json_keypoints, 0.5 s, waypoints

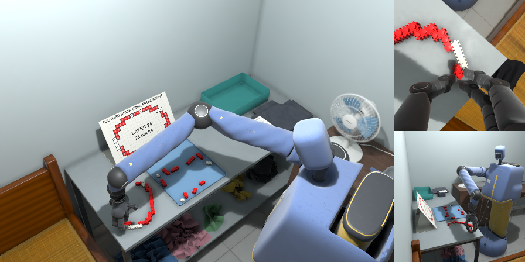R 740 339 813, -2 -1 -100, -36 93 0, 8, tips 0 -17 177, 15 18 178, -15 9 177. Base. Camera -61 921 2320, 41 -59 -69, -80 -60 3
{"arm": {"points": [741.6, 339.7, 933.2, 744.7, 326.1, 813.2, 734.8, 351.8, 813.2], "thumb": [0.0, -16.5, 176.7], "index": [15.2, 18.2, 178.2], "middle": [-15.2, 8.8, 177.2]}, "base": [0.0, 0.0, 0.000]}

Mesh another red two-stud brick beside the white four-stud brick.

{"arm": {"points": [741.7, 339.3, 925.5, 743.4, 329.2, 805.5, 736.2, 347.9, 805.5], "thumb": [0.0, -13.9, 175.9], "index": [15.2, 14.2, 177.0], "middle": [-15.2, 9.4, 177.4]}}
